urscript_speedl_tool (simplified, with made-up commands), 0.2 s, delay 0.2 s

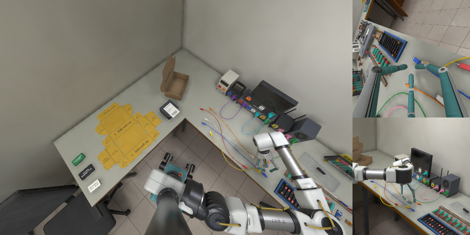R 613 876 -26, 46 71 -53, -48 70 52, 25, tips 0 -19 200, 16 9 200, -16 9 199. Base. Camera 930, -1 93 37, 100 1 0

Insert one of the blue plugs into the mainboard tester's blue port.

speedl(in_tool([0.003, 0.001, 0.001, 0.00, 0.00, 0.00]), a=5)
rq_move(218)
set_thumb([0.000, 0.000, 0.000])
set_index([0.000, 0.000, 0.000])
set_middle([0.000, 0.000, 0.000])
set_base([0.000, 0.000, 0.00])
